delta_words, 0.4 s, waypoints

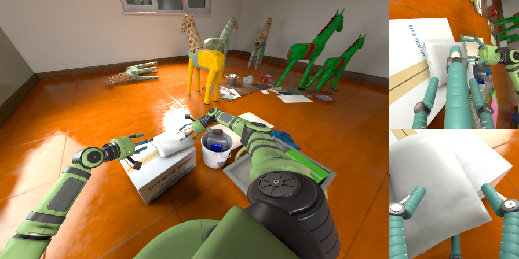R -68 528 573, -78 61 -12, -43 -39 81, 86. L -227 428 436, 44 44 78, 21 -90 39, 57. Head -43 39. Camera 703, 0 63 77, 100 0 0

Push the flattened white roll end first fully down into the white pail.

R right 0 close 22 L left 1 down 1 tipaway 0 E500504
